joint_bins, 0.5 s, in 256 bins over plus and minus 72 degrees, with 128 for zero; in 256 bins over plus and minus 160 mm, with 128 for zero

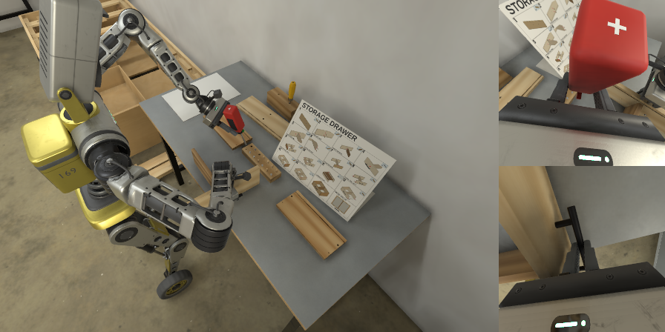R joints 89 69 -119 123 71 -65 61, 328 -281 56, 2 0 -100, -4 -100 0, 11. L joints 118 5 -133 103 6 -20 111, 487 -126 238, 49 -69 -53, -87 -47 -18, 42. Torso joints 449. Base. Camera 91 -765 1001, 34 49 -80, 82 -58 0

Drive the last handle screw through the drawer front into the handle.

128 128 128 128 128 128 128 0 129 106 109 110 160 140 145 3 127 128 128 128
